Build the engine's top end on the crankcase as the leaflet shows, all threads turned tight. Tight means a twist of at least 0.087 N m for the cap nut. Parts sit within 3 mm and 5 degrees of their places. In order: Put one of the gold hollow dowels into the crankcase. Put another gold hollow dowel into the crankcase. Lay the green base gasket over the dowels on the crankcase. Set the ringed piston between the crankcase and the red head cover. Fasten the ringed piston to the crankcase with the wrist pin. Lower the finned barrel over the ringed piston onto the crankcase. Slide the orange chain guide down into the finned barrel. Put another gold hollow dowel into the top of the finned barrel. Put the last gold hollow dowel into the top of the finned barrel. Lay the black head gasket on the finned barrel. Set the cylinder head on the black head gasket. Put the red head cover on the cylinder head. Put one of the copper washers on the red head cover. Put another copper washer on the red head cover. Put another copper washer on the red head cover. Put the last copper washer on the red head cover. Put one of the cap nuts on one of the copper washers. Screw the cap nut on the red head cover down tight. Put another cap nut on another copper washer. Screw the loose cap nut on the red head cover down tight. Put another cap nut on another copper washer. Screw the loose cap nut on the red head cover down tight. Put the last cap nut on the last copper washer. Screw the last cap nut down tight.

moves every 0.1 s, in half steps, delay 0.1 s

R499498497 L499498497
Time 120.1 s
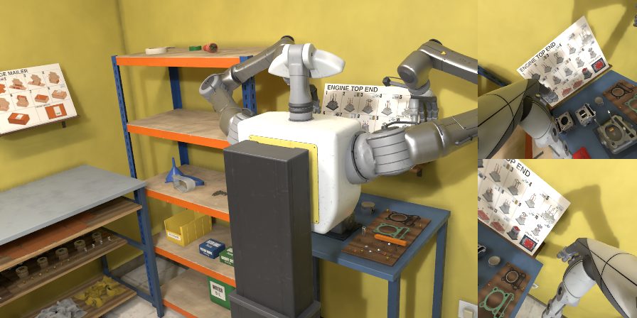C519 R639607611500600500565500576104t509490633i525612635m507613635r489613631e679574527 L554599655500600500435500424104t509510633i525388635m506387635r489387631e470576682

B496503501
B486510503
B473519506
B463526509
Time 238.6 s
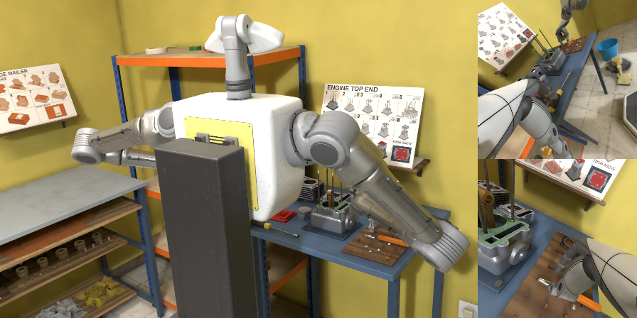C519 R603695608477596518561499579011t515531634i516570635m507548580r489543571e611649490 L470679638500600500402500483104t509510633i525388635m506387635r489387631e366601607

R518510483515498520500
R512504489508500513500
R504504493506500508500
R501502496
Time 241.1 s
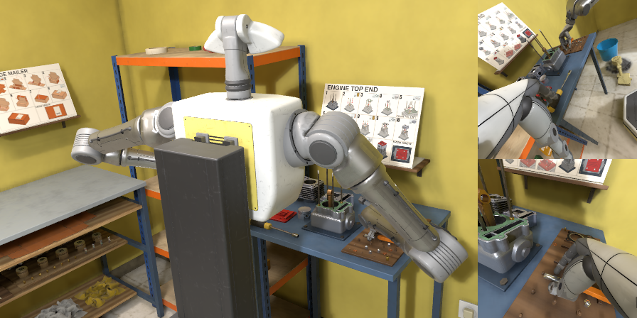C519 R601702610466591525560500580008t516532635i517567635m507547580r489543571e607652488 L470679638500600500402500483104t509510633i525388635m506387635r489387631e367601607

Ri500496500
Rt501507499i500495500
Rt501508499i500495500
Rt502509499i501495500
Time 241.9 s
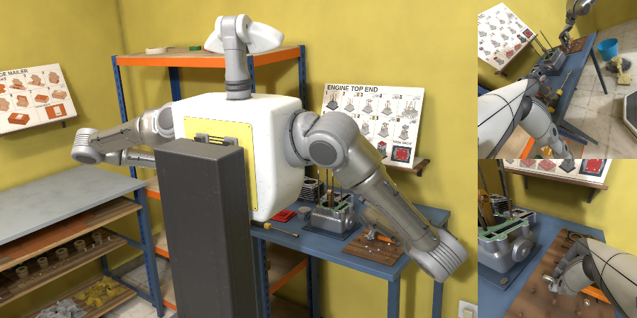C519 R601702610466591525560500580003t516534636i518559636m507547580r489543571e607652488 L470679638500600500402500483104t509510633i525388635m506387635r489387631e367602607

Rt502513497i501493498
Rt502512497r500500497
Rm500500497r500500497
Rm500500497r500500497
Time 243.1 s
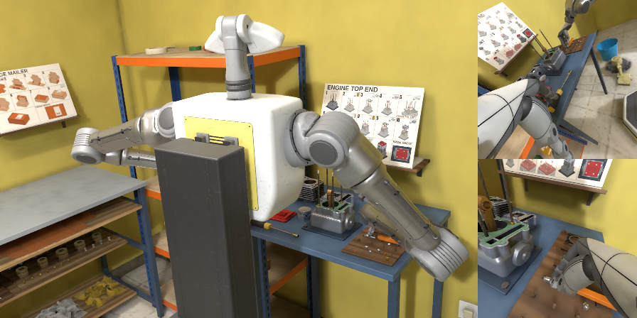C519 R601699610467591525560500580000t517542634i518555635m507548572r489545564e609651488 L470679638500600500402500483104t509510633i525388635m506387635r489387631e366601607

Rt500504499i500497499e506496502
Rt500504499i501496499
Rt500504499m500500499r500500499
Rt500504499
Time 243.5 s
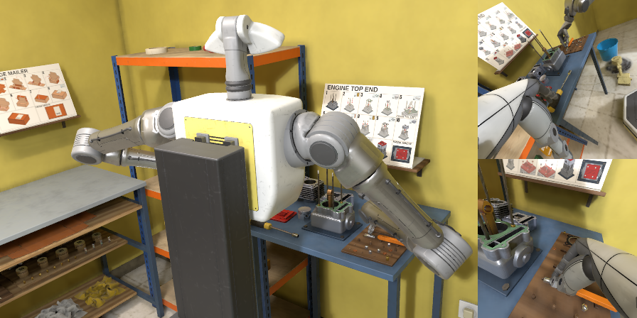C519 R601698610467591525560500580000t517543634i518555635m507548573r489545564e609651488 L470679638500600500402500483104t509510633i525388635m506387635r489387631e366601607

Rt500501500i500501500
Rt497487502i498516503m500500501r500500501
Rt495474503i497534503m500499504r500499503
Rt492455500i498548500m500500506r500499505
Rt494461498i499536498m500500506r500499506
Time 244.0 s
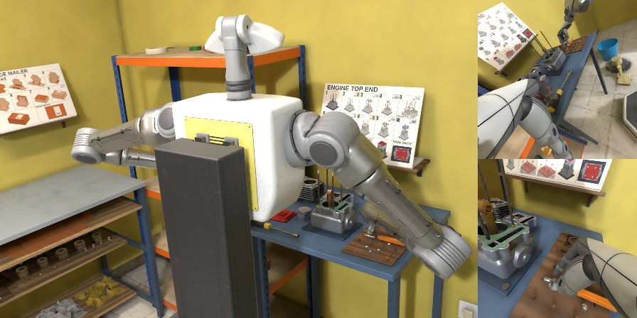C519 R601698610467591525560500580021t514526637i516578639m507547575r489545566e609651488 L470679638500600500402500483104t509510633i525388635m506387635r489387631e366601607

Ri501522497m500499503r500499505
Rt498487497i501510497m500500502
hold
Rt500499500i500503499
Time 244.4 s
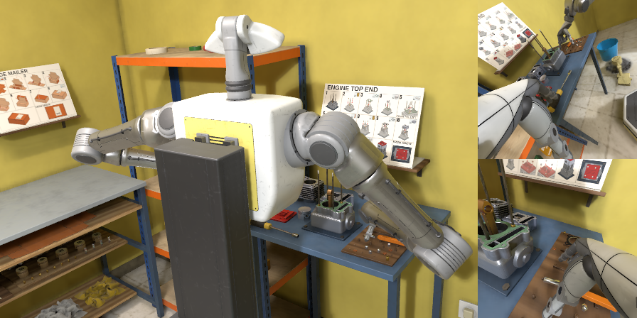C519 R601698610467591525560500580069t509492634i517607636m507547579r489543571e609651488 L470679638500600500402500483104t509510633i525388635m506387635r489387631e366601607

R504502493499500497500t501505501i500499500
R512504489496500492500t501509501i499496500
R515506486494500492500t502510500i500493499
R513504487494500494500
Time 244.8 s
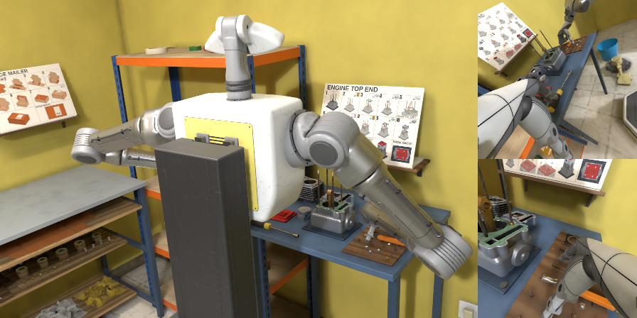C519 R603699609470592523560499580060t510498635i516601637m507547580r489543572e610650488 L470679638500600500402500483104t509510633i525388635m506387635r489387631e366601607

R507502492496500494500t501505499i500498498
R504500495t501507499i500496499
R501500496t502509496i500493497
Rt503511492i500490493
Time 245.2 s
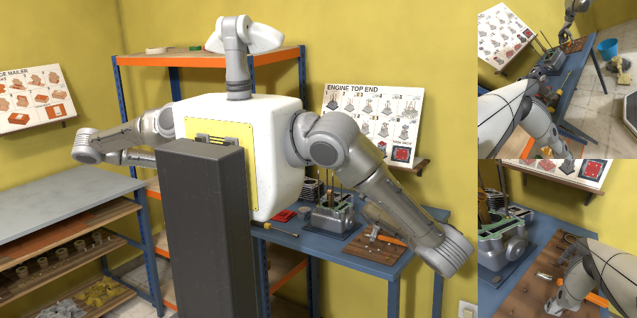C519 R605700608473594521560500580049t511506634i516596635m507547580r489543572e610650488 L470679638500600500402500483104t509510633i525388635m506387635r489387631e366601607

Rt503510490i500490490
Rt502510492i500490491
Rt502510496i500490495
Ri501490498
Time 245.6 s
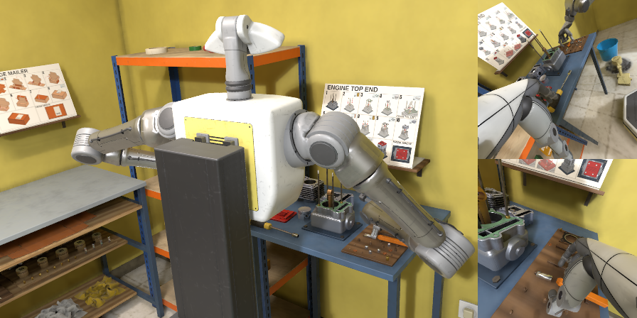C519 R605700607473594521560500580029t515520623i517582624m507547580r489543572e610650488 L470679638500600500402500483104t509510633i525388635m506387635r489387631e366601607

Ri501490500
Rt501502500i501495500
Rt501503500i501495500
Rt501504500
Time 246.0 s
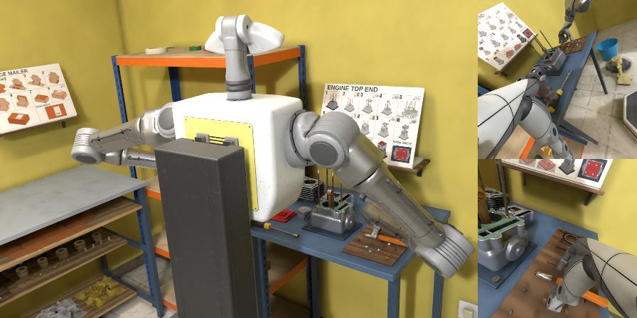C519 R605700607473594521560500580019t515525623i518572624m507547580r489543572e610650488 L470679638500600500402500483104t509510633i525388635m506387635r489387631e366601607

Rt501504500i500497500
Rt501505500
Rt500503499i500497499r500500499
Rt500504499i500495499m500500497r500500497
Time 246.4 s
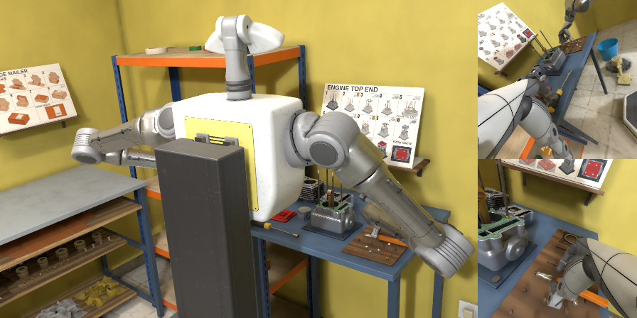C519 R605700607473594521560500580012t516530623i518570624m507547580r489543572e610650488 L470679638500600500402500483104t509510633i525388635m506387635r489387631e366601607

Rt500501500i500500499m500500501r499500500
R492504504500502500500i500502500m500500501r500500501
R482514511500506500500
R479518514500506500500i500501501
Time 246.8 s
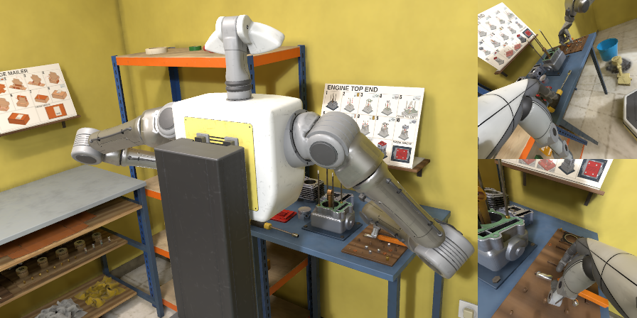C519 R604701608473594521561500579010t517532622i518569623m507547580r489543571e608652489 L470679638500600500402500483104t509510633i525388635m506387635r489387631e366601607

R484518511500504500500
R487516506
R493514502
R498510499
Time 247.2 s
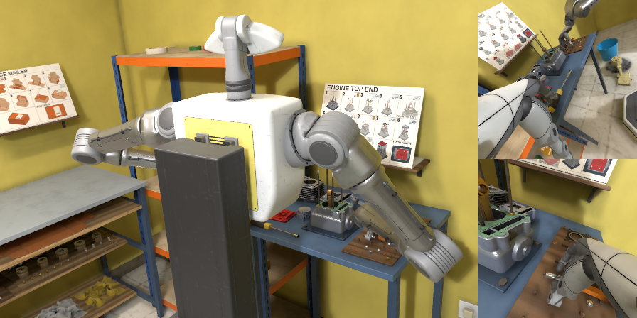C519 R600705611473594522563500578010t517532622i518569624m507547580r489543571e604655491 L470679638500600500402500483104t509510633i525388635m506387635r489387631e366601607

hold
hold
Rt500501500i500499500
Rt501504500i500496500
Rt501505500i500495500
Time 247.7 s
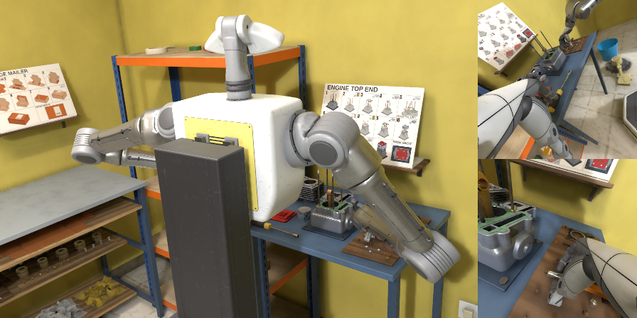C519 R600706611473594522563500578010t517532622i518569624m507547580r489543571e604655491 L470679638500600500402500483104t509510633i525388635m506387635r489387631e366601607

Rt501505500i501495500
Rt501505500i501495500
Rt501505500i501495500
Rt500501500i500499500
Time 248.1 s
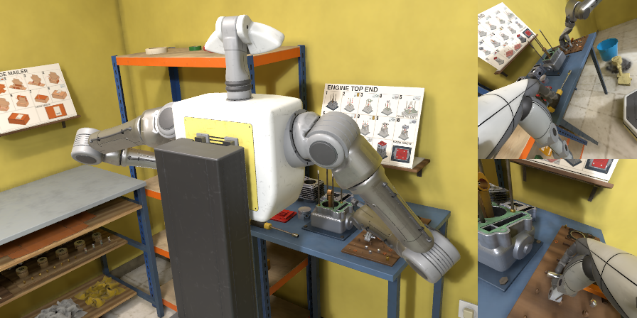C519 R600706611473594522563500578001t518538623i519564624m507547580r489543571e604655491 L470679638500600500402500483104t509510633i525388635m506387635r489387631e366601607

Rt500503499i500497498m500500499r500500499
Rt500504498i500495497m500500496r500500497
hold
Rt500505498i501494498m500500496r500500497
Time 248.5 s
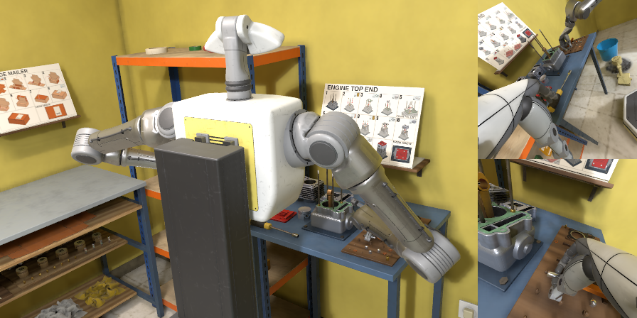C519 R600706611473594522563500578000t518539622i519563624m507547577r489543569e604655491 L470679638500600500402500483104t509510633i525388635m506387635r489387631e366601607

Rt500505499m500500497r500500497
Rt500505499i501495498m500500497r500500497
Rt500505499m500500497r500500497
R499490497
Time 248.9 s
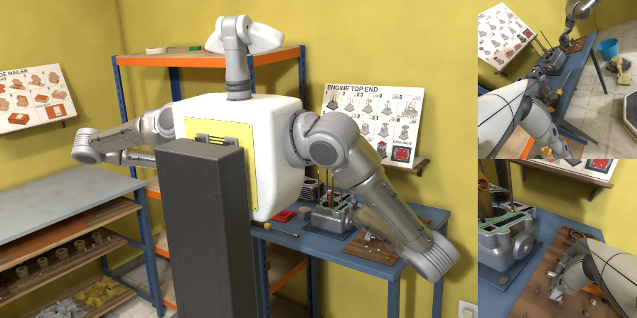C519 R600706611473594522563500578000t518539622i519562624m507547573r489543565e604655491 L470679638500600500402500483104t509510633i525388635m506387635r489387631e366601607

R501476498t500505498m500500497r500501497
R501470498499500497500
R501472496499498497500
R504480499496492492500t500505499m500501499r500502499
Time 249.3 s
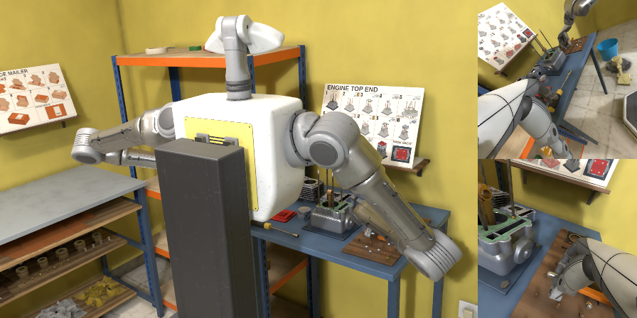C519 R600700611474594521563500578000t518539622i519562624m507547570r489544563e606654492 L470679638500600500402500483104t509510633i525388635m506387635r489387631e366601607

R510488503494484487500
R511494504492480485500e536470520
R512496502492480485500
R510496501490480484500
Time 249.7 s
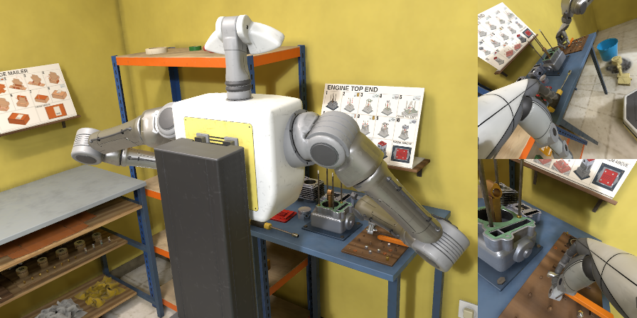C519 R602699612482598513552498586000t518539623i519562624m507548570r489546562e612648495 L470679638500600500402500483104t509510633i525388635m506387635r489387631e366601607

R510496501491480482500
R510496503493480483500
R510496503492480485500
R510496503492478485500
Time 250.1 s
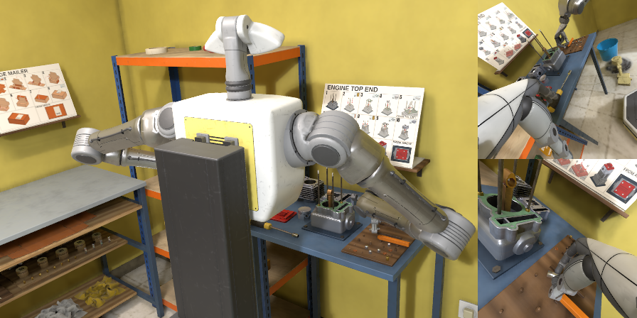C519 R605699613494600505538498593000t518539623i519562624m507548570r489546562e617643500 L470679638500600500402500483104t509510633i525388635m506387635r489387631e366601607

R512496502493478483500
R510496501494480481500
R510496501495480482500
R510496501497480482500t500505498
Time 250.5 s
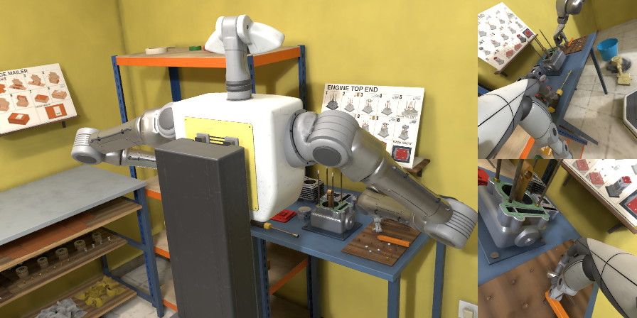C519 R608698613508600500522499598000t518539623i519562624m507548570r489546562e621639503 L470679638500600500402500483104t509510633i525388635m506387635r489387631e366601607

R510496501497480482500
R508498501499480483500
R508498501500480481500
R511496499500480481500
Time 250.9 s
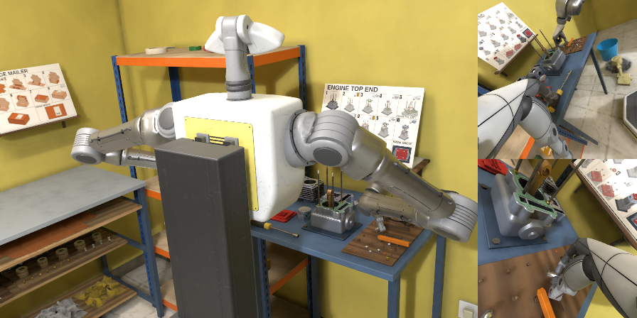C519 R611698614522598501506498600000t518539622i519562624m507548570r489546562e623636504 L470679638500600500402500483104t509510633i525388635m506387635r489387631e366601607

R509498499499480483500
R508498501499480483500e513482506
R511498499502480482500
R511498499502480482500
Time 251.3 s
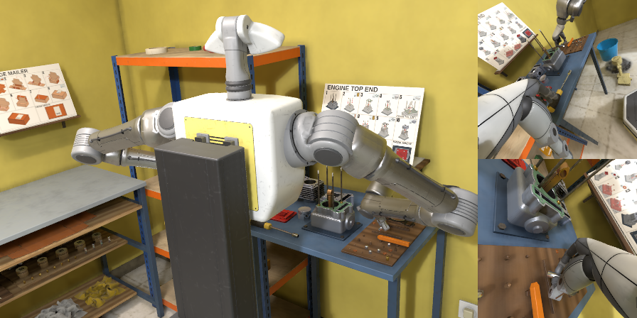C519 R613698615535594505490498600000t518539622i519562624m507548570r489546562e625633505 L470679638500600500402500483104t509510633i525388635m506387635r489387631e366601607

R509498499502480482500t500505498
R511498499504478482500t500505498
R511498497506480483500t500505498
R511498497506480483500t500505498
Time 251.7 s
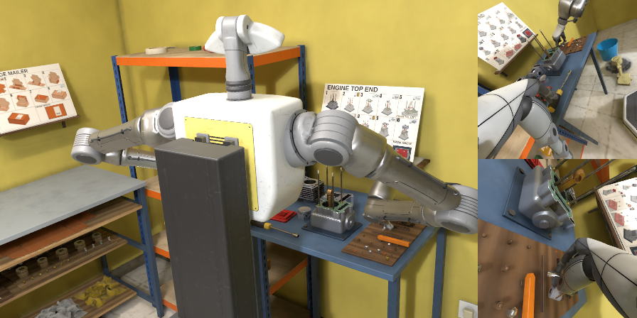C519 R616697615546588514475498597000t518539622i519562624m507548570r489546562e626632503 L470679638500600500402500483104t509510633i525388635m506387635r489387631e366601607

R511498497507480484500t500505498
R511500497507480484500t500505498
R509500497508480482500t500505498
R509500497508478482500t500505499
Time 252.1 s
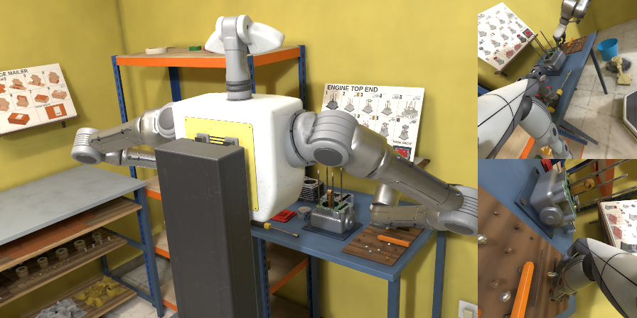C519 R619697616555580526460498592000t518540622i519562624m507548570r489546562e626632500 L470679638500600500402500483104t509510633i525388635m506387635r489387631e366601607

R511498497507478484500t500505499
R513500498509480484500t500505499
R513500498511480485500t500505498
R513500498511480485500t500505498
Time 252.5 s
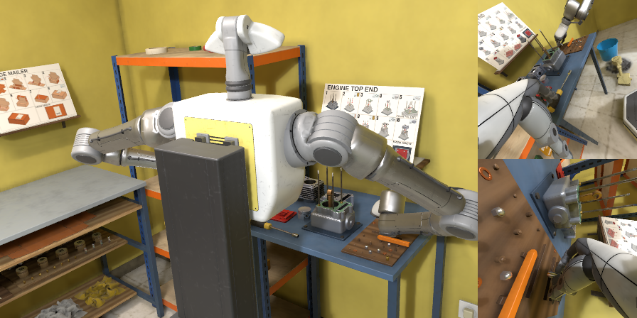C519 R622697617559570540446498584000t518539622i519562624m507548570r489546562e626633496 L470679638500600500402500483104t509510633i525388635m506387635r489387631e366601607

R513498498511480485500t500505498
R511500497513480485500t499505498
R511500497513478485500t499505498
R513500498514478488500t499505498
